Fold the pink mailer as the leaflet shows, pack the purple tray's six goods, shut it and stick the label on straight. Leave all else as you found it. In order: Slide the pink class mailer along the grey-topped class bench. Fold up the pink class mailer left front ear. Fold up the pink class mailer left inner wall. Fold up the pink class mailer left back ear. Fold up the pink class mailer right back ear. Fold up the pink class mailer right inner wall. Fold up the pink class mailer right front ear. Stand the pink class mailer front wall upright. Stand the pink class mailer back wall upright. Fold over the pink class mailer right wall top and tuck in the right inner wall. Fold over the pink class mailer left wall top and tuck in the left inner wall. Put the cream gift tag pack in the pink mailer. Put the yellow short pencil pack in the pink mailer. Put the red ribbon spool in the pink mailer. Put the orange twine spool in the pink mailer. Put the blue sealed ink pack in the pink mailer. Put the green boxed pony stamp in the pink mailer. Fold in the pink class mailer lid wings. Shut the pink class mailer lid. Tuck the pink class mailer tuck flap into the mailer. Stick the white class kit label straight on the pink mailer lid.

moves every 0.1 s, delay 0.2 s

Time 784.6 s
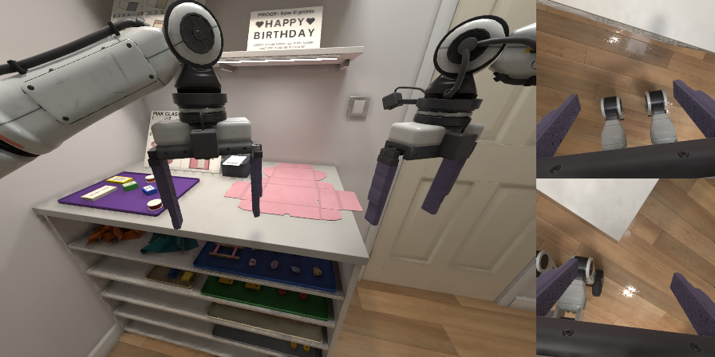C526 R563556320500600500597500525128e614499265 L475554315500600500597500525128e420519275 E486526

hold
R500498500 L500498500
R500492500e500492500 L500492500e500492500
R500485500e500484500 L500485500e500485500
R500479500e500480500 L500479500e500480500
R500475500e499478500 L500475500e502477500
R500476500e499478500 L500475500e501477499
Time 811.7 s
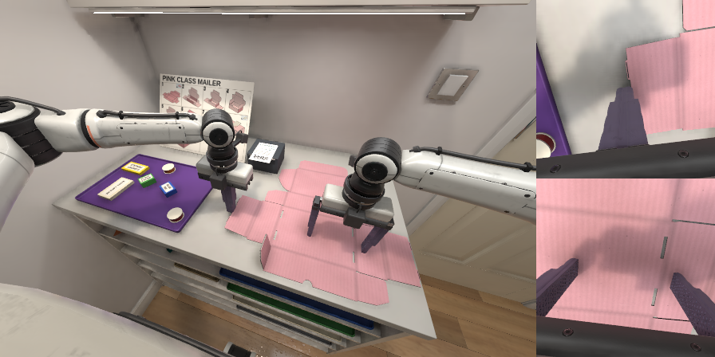C543 R543612308500600500595500468127e605539265 L470609331498600501596502471000e402534307 E517543

L517485495497500492500
L524489493497501493500
L531494490498501493500
L537500488498500493500e515498508
L534504490498500495500
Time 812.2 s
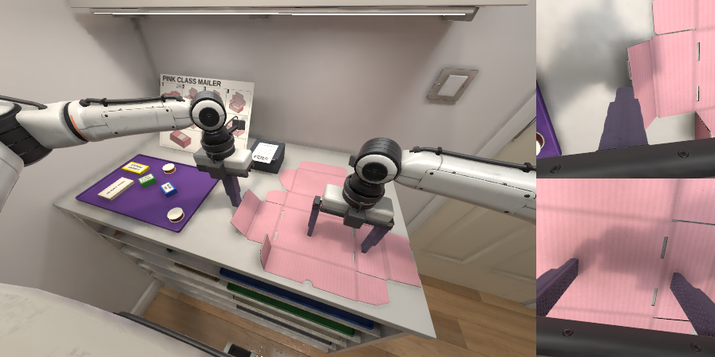C543 R543612308500600500595500468127e605539266 L478601329511599497595489472000e399533306 E517543

L529510492498500495500
L524518493499500495500
L520524494
L516526495
L509517498
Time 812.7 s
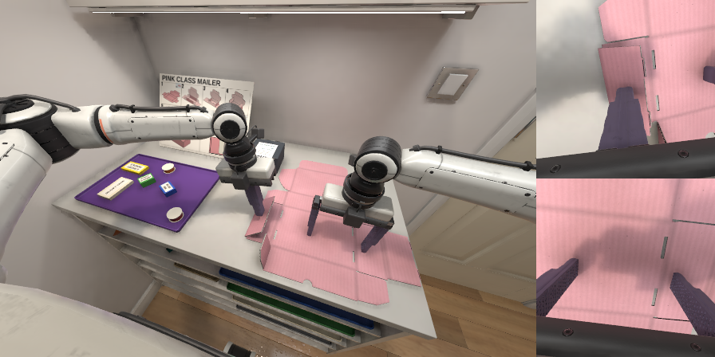C543 R543612308500600500595500468127e605539266 L493606324519598495594480472000e407534310 E517543

L505505502
L508494517500500501500
L513485535501500504500
L513487546502500507500
L509493547503500508500e538491509
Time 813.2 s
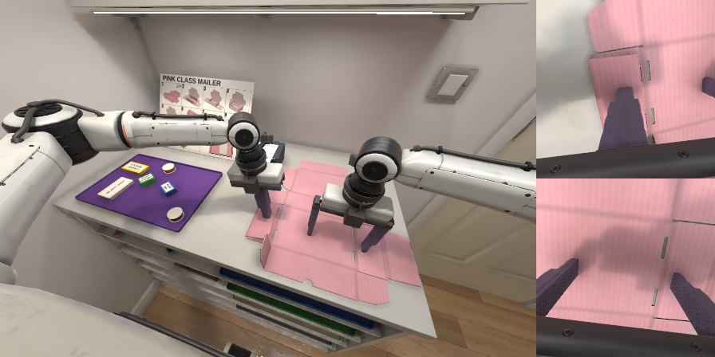C543 R543612308500600500595500468127e605539266 L498608328517598495594482472000e412537313 E517543

L498498539504500510500e532491506
L487501529505500513500e524491503
L481506518506500514500
L480510510505500513500
L487508505503500508500
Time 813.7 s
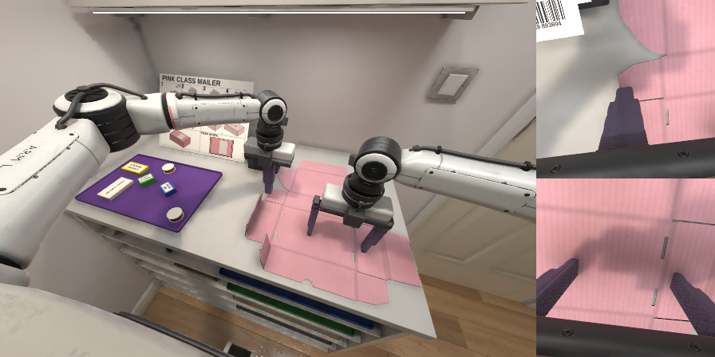C543 R543612308500600500595500468127e605539266 L497606348497600500596503471000e430532317 E517543

hold
L500501501
hold
L500502501
L501508500
L502514499
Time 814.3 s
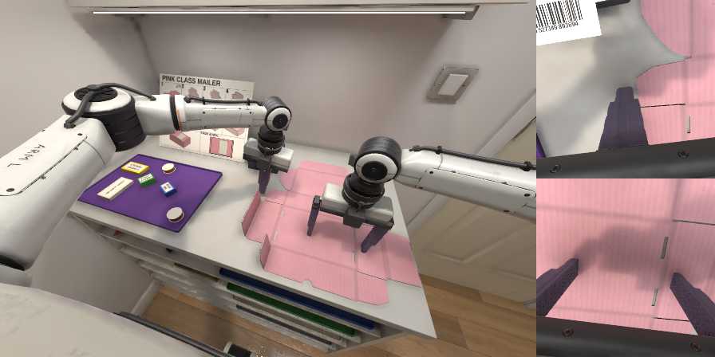C543 R543612308500600500595500468127e605539266 L492609350487599504595514471000e433532317 E517543

L504510499
L505503499
L506502499500500500500
L506502498
L506500498499500497500
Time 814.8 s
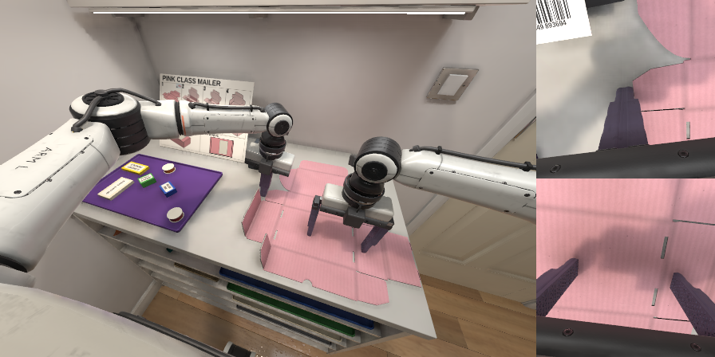C543 R543612308500600500595500468127e605539266 L493612350487599504595514472000e435534317 E517543

L506497499498500493500
L505493499497500491500
L506490498497500490500
L508487497497501490500
L510486496497501490500
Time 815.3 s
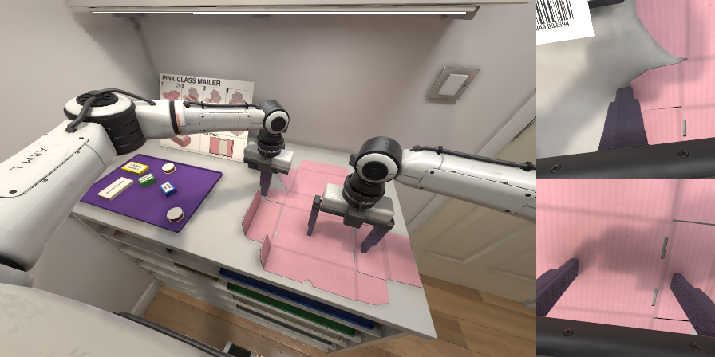C543 R543612308500600500595500467127e605539265 L494611349493600502596508472000e432534317 E517543

L514485495497500491500
L519486494497500492500e500496500
L525490491497501493500e507495501
L531496489498501494500
L533500490498500495500
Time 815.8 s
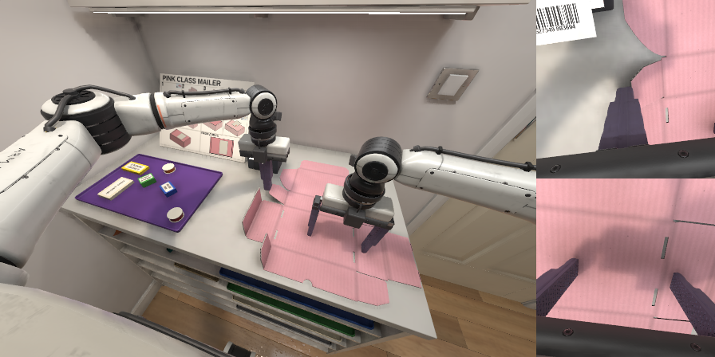C543 R543612308500600500594500467127e605539265 L498603349508600498596492472000e426533316 E517543

L532501491498500495500
L528510492498500495500
L524518493499500495500
L517521495
L510519497
